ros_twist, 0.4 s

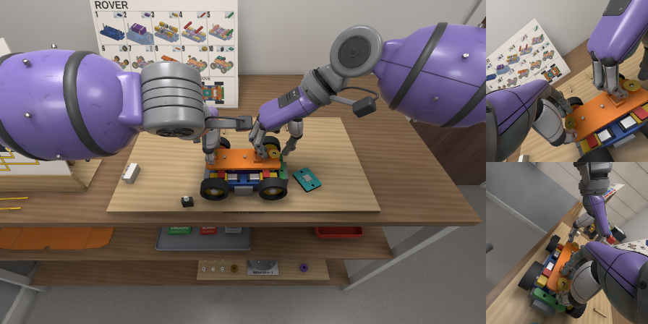R 502 -67 906, 0 -1 -100, 1 100 -1, 30, tips 15 24 125, 24 69 125, 7 69 125, -10 40 65. L 500 66 906, 0 -1 -100, -100 -3 0, 30, tips 15 -24 124, 24 -69 125, 6 -69 126, -10 -40 65. Base. Head 0 50. Camera 179 0 1254, 64 0 -77, 0 -100 0

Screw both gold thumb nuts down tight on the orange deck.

right_twist: {linear: {x: -0.002, y: 0.003, z: -0.006}, angular: {x: 0.00, y: 0.00, z: 0.78}}
right_gripper: {position: 0.018}
right_thumb: {thumb_x: 0.001, thumb_y: 0.010, thumb_z: -0.002}
right_index: {index_x: 0.000, index_y: -0.021, index_z: 0.000}
right_middle: {middle_x: 0.000, middle_y: -0.021, middle_z: 0.000}
right_ring: {ring_x: 0.000, ring_y: 0.001, ring_z: 0.003}
left_twist: {linear: {x: 0.000, y: 0.000, z: -0.006}, angular: {x: 0.00, y: -0.01, z: 0.76}}
left_gripper: {position: 0.020}
left_thumb: {thumb_x: 0.000, thumb_y: -0.002, thumb_z: 0.000}
left_index: {index_x: 0.000, index_y: 0.022, index_z: 0.000}
left_middle: {middle_x: 0.000, middle_y: 0.026, middle_z: 0.000}
left_ring: {ring_x: 0.000, ring_y: 0.000, ring_z: 0.000}
cmd_vel: {linear: {x: 0.000, y: 0.000}, angular: {z: 0.000}}
head: {pan: 0.00, tilt: 0.00}
